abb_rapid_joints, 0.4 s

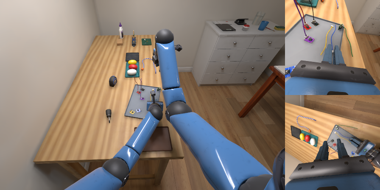R joints -1 56 77 -7 -110 -109, 746 -235 255, 38 -11 -92, -89 -29 -34, 30. L joints -41 36 56 -34 -42 -138, 687 -203 28, 82 -22 -53, -25 -97 1, 11. Torso joints 580. Camera 110 -15 707, 69 -13 -72, -18 -98 0
T_ROB_R: MoveAbsJ [-0.5,56.1,76.7,-7.0,-109.8,-109.1], vmax, fine, tool0;
T_ROB_R: g_MoveTo 29.9;
T_ROB_L: MoveAbsJ [-41.1,36.1,55.9,-34.0,-41.9,-138.5], vmax, fine, tool0;
T_ROB_L: g_MoveTo 10.8;
Set_torso [579.8];

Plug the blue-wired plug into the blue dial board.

T_ROB_R: MoveAbsJ [-0.6,56.1,76.6,-7.0,-109.8,-109.1], vmax, fine, tool0;
T_ROB_L: MoveAbsJ [-39.8,36.9,68.3,-24.2,-55.3,-141.3], vmax, fine, tool0;
T_ROB_L: g_MoveTo 7.9;
